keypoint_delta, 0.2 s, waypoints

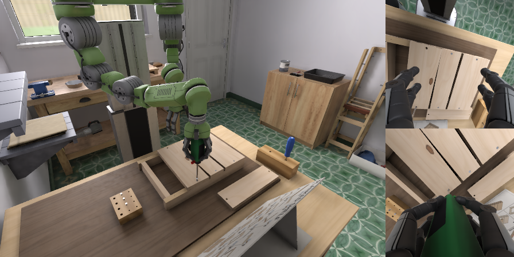R 14 483 604, 1 100 -2, 100 -1 -9, 19, tips 20 -16 144, 18 18 145, -18 16 145, -18 -17 145. L -59 482 849, 11 99 11, 67 -16 73, 119, tips 19 68 147, 18 -67 147, -18 -67 146, -18 68 146. Base. Camera 700, -1 52 86, 100 1 0

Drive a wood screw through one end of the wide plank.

R497518501516500498487500501t498536476i500447458m500449458r500551458 L502500498496501498501500505i500500500m500500500r500500500 B500500500
